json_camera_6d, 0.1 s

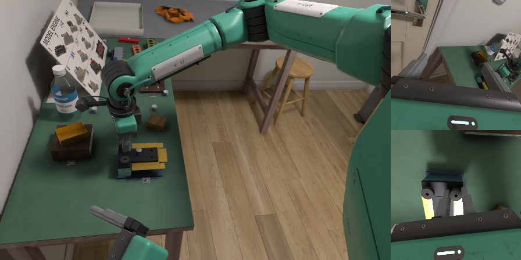R -193 38 790, -11 72 69, -37 -67 65, 22. L -159 167 377, -80 -11 58, 41 -82 41, 110. Base. Camera 1379, 10 -72 -69
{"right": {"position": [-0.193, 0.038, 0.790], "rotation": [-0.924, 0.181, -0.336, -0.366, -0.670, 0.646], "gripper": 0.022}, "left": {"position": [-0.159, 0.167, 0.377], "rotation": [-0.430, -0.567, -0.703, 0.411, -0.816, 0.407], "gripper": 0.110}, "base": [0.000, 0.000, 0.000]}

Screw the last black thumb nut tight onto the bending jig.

{"right": {"position": [-0.192, 0.038, 0.791], "rotation": [-0.991, -0.131, -0.030, 0.068, -0.684, 0.726], "gripper": 0.000}, "left": {"position": [-0.158, 0.166, 0.377], "rotation": [-0.428, -0.567, -0.704, 0.411, -0.816, 0.407], "gripper": 0.110}, "base": [0.000, 0.000, 0.000]}
